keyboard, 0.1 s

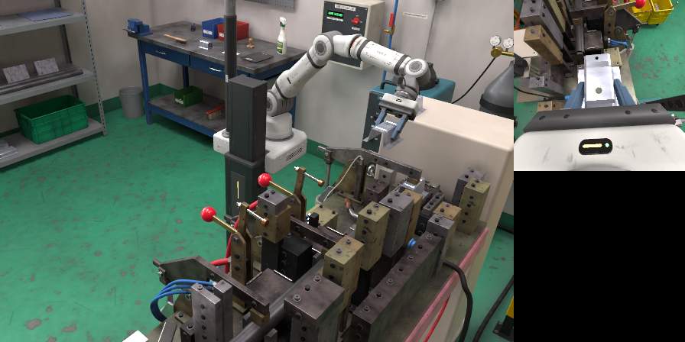R 411 620 1289, -48 71 -52, -73 0 68, 54. Base. Camera 1933, 1 51 86, 100 -2 0

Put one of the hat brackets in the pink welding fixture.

> x10 B -22 0 0.2
